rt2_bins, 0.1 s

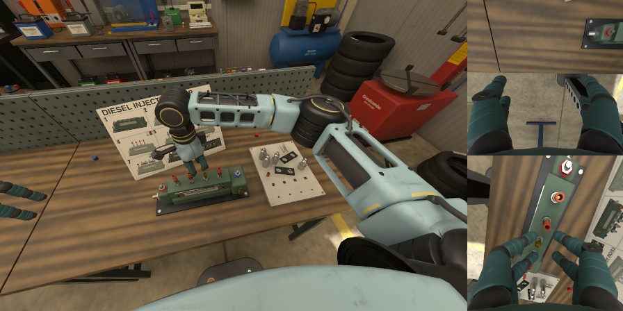R 431 44 178, 0 0 -100, 93 36 0, 24, tips 18 -20 131, 19 20 132, -19 19 131, -19 -19 131. L 315 399 306, 0 0 -100, 0 -100 0, 112, tips 19 66 131, 19 -66 131, -19 -66 131, -19 66 131. Base. Head -13 52. Camera 127 -14 594, 60 -14 -78, -22 -98 0

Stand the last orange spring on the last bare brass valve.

0 130 118 129 128 128 158 200 128 128 128 128 128 128 128 128 128 128 128 128 128 128 128 128 128 128 0 128 128 128 128 128 128 128 128 128 128 128 128 128 128 128 128 128
